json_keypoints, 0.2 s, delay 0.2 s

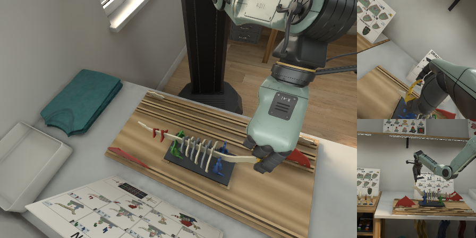R 763 145 253, -2 -6 -100, 94 -35 0, 43, tips 19 15 148, 19 99 150, 8 54 76, -14 51 67. Base. Camera 936 26 656, -52 -17 -84, -10 99 -14
{"arm": {"points": [765.5, 152.5, 373.1, 733.6, 156.2, 253.3, 792.3, 134.5, 253.3], "thumb": [19.2, 14.5, 148.4], "index": [19.0, 98.7, 149.7], "middle": [8.0, 53.7, 76.0], "ring": [-13.7, 51.3, 67.4]}, "base": [0.0, 0.0, 0.000]}

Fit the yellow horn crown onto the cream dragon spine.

{"arm": {"points": [765.0, 152.8, 371.6, 740.8, 153.8, 251.7, 785.1, 137.5, 252.0], "thumb": [19.6, 23.9, 147.7], "index": [20.4, 90.6, 150.0], "middle": [8.0, 52.9, 76.7], "ring": [-13.7, 50.5, 68.0]}, "base": [0.2, 0.0, 0.000]}
